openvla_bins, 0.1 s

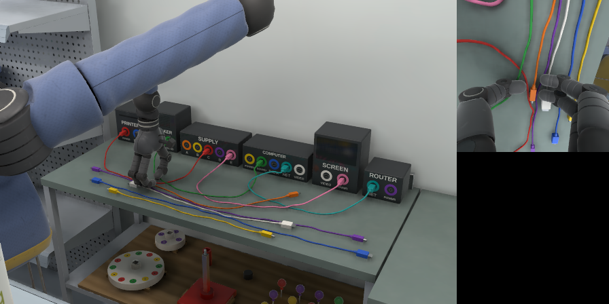R -227 89 1733, 1 90 43, -52 37 -77, 22, tips 0 -23 158, 15 21 160, -15 22 160. Base. Camera 824, -2 -91 -42

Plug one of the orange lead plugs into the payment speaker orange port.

125 129 131 128 128 128 38 128 128 128 128 128 128 128 128 128 128 128 128
